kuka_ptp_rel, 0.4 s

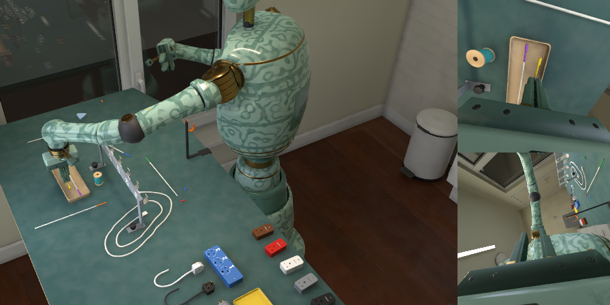R joints 41 18 -29 80 -82 105 -8, 441 -31 250, -39 90 21, -30 9 -95, 24. L joints 74 54 -78 52 -123 90 -65, 539 519 53, 0 1 -100, 59 81 1, 3. Torso joints 316. Base. Camera -527 1585 1359, 29 -71 -64, -91 -40 3

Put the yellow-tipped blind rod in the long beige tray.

R: PTP_REL {A1 0.02, A2 0.00, A3 -0.01, A4 -0.06, A5 0.00, A6 0.03, A7 -0.03}
L: PTP_REL {A1 -3.35, A2 -1.04, A3 1.08, A4 -1.73, A5 1.48, A6 -3.87, A7 1.05}
L: GRIP(0.0)
